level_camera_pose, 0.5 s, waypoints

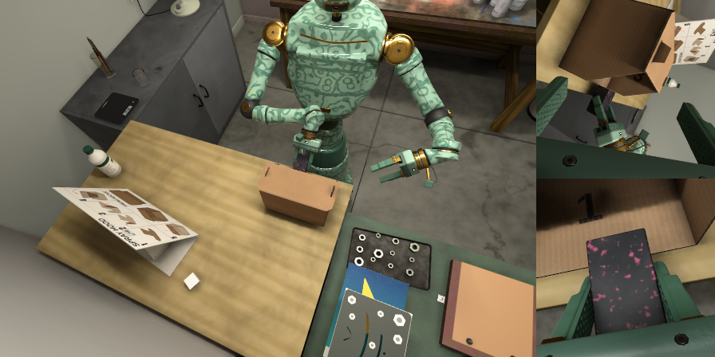R 14 1064 615, -27 73 -63, -93 -2 37, 53. L 276 905 465, -88 46 -9, -46 -89 -7, 108. Base. Camera 1114, -11 88 46, 99 12 0
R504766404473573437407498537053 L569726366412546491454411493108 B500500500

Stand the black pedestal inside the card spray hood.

R511766397474573437407499537043 L569726366412547491454412493108
